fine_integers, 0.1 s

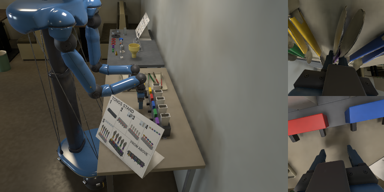R 465 -5 56, 0 0 -100, 24 -97 0, 71. L 353 365 32, -14 58 -80, -97 -24 -1, 22. Base. Camera 623 -1194 992, -9 81 -58, 99 14 4
46468,-497,5634,-31143,-3865,-8,7112,35292,36527,3238,-20929,16411,6844,2172,0,0,0

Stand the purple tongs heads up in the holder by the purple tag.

46469,-491,5635,-31143,-3866,-7,7112,35308,36532,3267,-20936,16407,6851,1527,3,-5,-3
